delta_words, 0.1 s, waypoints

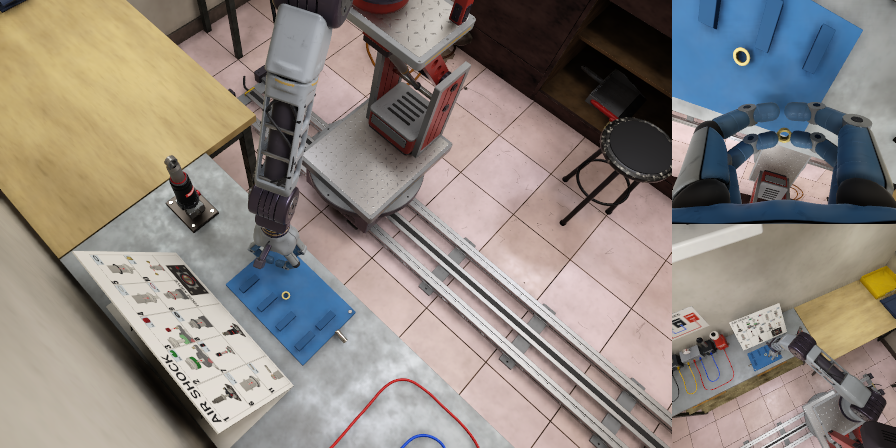R -76 1057 416, -2 100 -6, -94 0 35, 4, tips 18 -11 129, 18 9 129, -18 14 131, -18 -15 131. Base. Camera 1907, 5 90 43, 100 -6 0

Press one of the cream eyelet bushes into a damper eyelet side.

R up 1 tipaway 1 cw 1 open 3t500500501i500504502m500495498r500505498 B500500500
